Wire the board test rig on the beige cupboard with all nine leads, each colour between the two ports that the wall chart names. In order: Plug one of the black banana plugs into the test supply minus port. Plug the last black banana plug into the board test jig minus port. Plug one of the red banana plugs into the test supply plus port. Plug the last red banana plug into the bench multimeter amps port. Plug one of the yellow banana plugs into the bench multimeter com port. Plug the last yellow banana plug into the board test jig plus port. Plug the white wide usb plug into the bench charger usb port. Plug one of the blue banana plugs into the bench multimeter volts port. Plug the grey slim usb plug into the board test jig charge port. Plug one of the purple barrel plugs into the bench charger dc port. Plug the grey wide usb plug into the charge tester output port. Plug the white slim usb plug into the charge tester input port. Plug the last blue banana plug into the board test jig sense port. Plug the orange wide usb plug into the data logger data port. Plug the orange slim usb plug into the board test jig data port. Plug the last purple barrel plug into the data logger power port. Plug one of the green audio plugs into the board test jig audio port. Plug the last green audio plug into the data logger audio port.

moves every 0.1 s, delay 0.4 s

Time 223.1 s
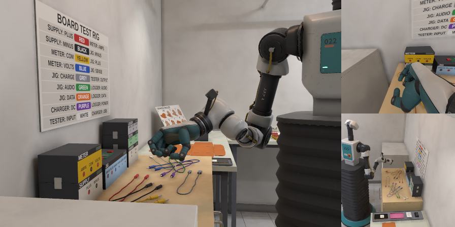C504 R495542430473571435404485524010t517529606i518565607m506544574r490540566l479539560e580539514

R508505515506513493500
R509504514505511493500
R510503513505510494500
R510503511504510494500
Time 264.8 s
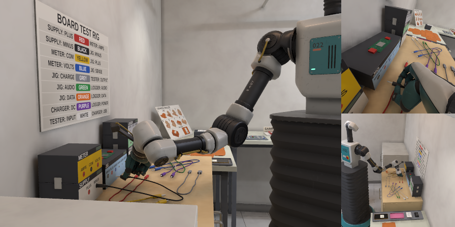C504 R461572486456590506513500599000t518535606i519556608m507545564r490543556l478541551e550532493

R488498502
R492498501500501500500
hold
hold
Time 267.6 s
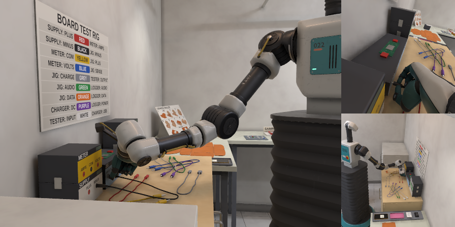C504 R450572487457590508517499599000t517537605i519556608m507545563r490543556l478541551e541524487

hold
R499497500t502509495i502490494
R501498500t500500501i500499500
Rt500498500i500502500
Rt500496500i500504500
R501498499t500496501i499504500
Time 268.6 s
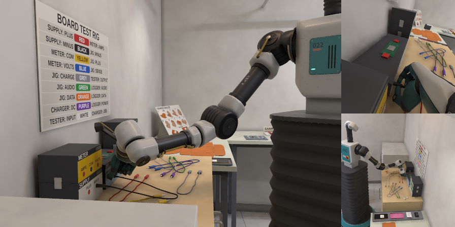C504 R449572487457590508516500599003t517534605i518559608m507545563r490543556l478541551e540524487

R512484499t501500501m500499507r500499504l501498505
R520485497m500500505l500500503
R525487497m500501504r500500502l500500503
R520492498l500500502
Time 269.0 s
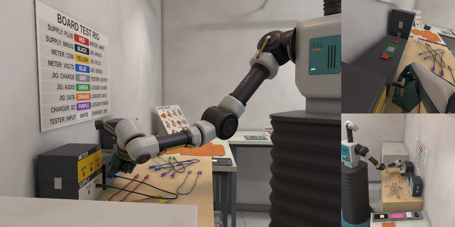C504 R450569487457590508516500599006t517532606i518562608m507544567r490542558l478541553e541524488

R510495499r500500502
Rr500500502l501500501
Rl501500501
hold
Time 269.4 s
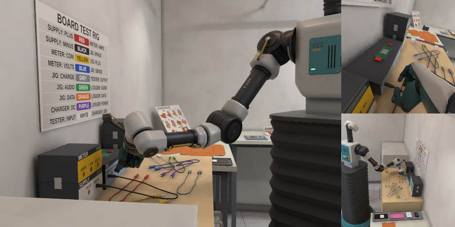C504 R457565486457590507516500599006t517532607i518563608m507543573r490541563l478540557e545528491

Rr500499501 B498499501
R502498500 B494496502
Rr500499501 B488492505
B481487508
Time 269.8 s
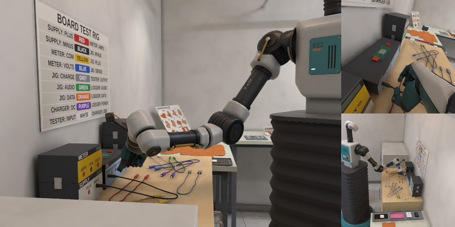C504 R458564486457590508516500599006t517532607i518563608m507544574r490541565l479540559e546529492

B474482511
B469478513
B464475515
B462474516
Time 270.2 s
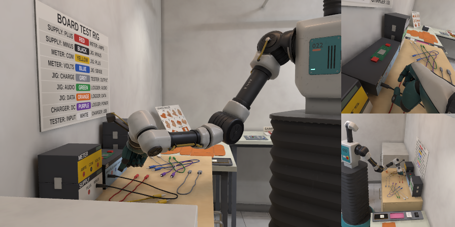C504 R459564488457590507515499599006t517532607i518563608m507544574r490540566l479540559e547529494

B460472517
B459471517
B459471517
B461473516
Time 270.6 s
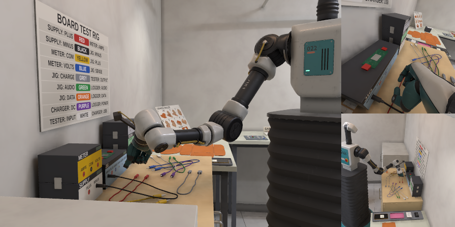C504 R461564498457590505512500599006t517532607i518563608m507544574r490540566l479540559e549529506

B463474515
B467477514
B472481512
B478485509
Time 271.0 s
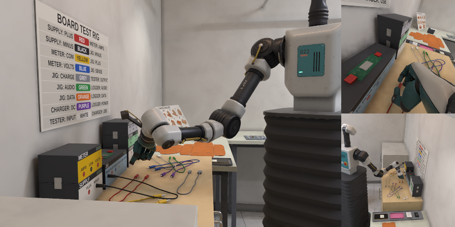C504 R464564510456590503507500600006t517532607i518563608m507544574r490540566l479540559e551529522

B484489506
B491494504
hold
hold
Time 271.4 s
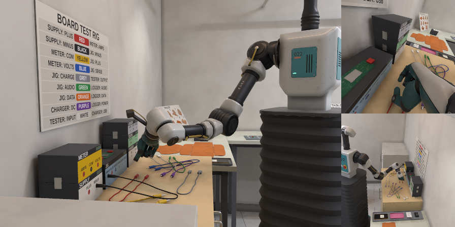C504 R466564520456590501503500600006t517532607i518563608m507544574r490540566l479540559e553529535

hold
hold
hold
hold
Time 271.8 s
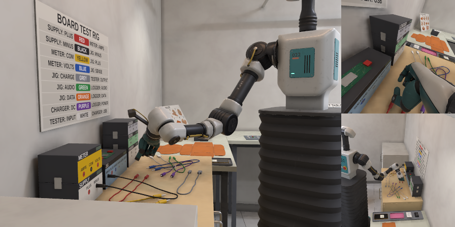C504 R466564522456590501502500600006t517532607i518563608m507544574r490540566l479540559e553529540

hold
hold
hold
R508499499500493500500
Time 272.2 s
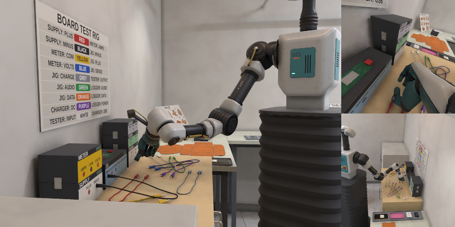C504 R466564521456590501502500600006t517532607i518563608m507544574r490540566l479540559e553529540

R516500499500485500500
R522501499500477500500
R521500499500472501500
R516499499500469501500
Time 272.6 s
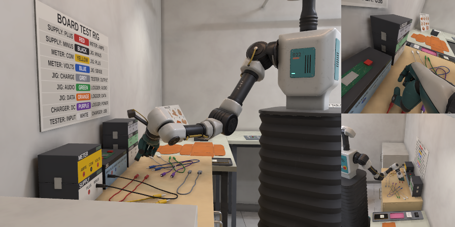C504 R466564521456590501502500600006t517532607i518563608m507544574r490540566l479540559e553529540

R509499500500469500500
R504499500500469500500
R503499499500468500500
R503499499500468500500
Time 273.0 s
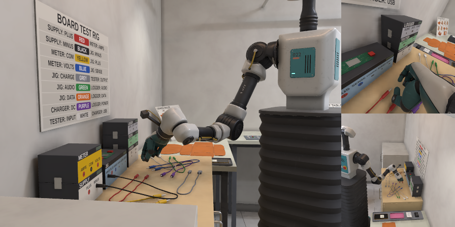C504 R473565520458590488471499596006t517532607i518563608m507544574r490540566l479540559e561536549

R504498499499468500500
R504499500499469500500
R504500499499469500500
R503506499500471500500
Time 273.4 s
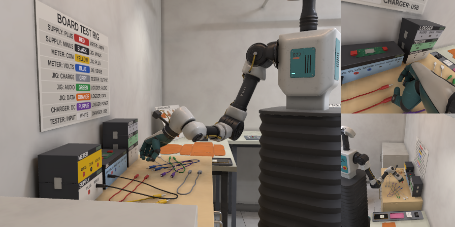C504 R475565520466590472435499576006t517532607i518563608m507544574r490540566l479540559e566538565

R502511499500474500500
R502513499500480500500
R501510499500486500500
R501505499500493500500
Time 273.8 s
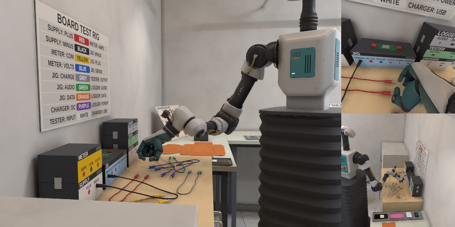C504 R477566519480590461410500544006t517532607i518563608m507544574r490540566l479540559e565534583

hold
hold
hold
R499507493t500497500i500502500
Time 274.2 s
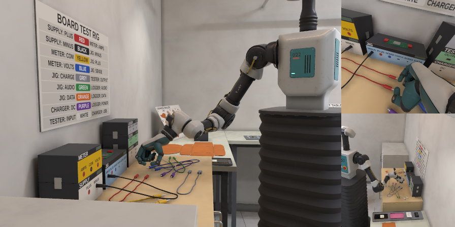C504 R478571519491590458402500521006t517532607i518563608m507544574r490540566l479540559e562529593

R498515487500501500500
R498520483
R499520484500501500500
R499517489
R500513494
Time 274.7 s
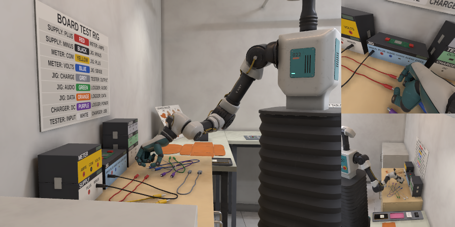C504 R477572518491590457402500520008t517531607i518564608m507544574r490540566l479540559e562529593

R500506498
hold
hold
hold
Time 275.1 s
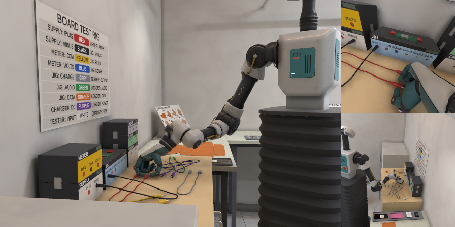C504 R477580513491590457402500521010t517529607i518565608m507544574r490540566l479540559e566535583

R502502499500501500500t499505500i500495500
hold
hold
R501502500t500502500i501495500
Ri501495500
